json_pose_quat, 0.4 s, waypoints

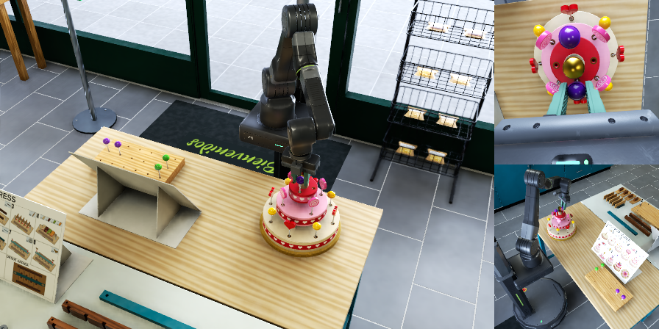R 505 268 255, -17 1 -99, 1 100 0, 27. Base. Camera 1646 633 1346, -68 -33 -65, -43 90 -1
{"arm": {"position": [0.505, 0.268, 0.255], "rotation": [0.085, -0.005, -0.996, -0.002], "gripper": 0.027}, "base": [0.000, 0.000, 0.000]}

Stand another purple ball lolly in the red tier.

{"arm": {"position": [0.505, 0.269, 0.255], "gripper": 0.040}}
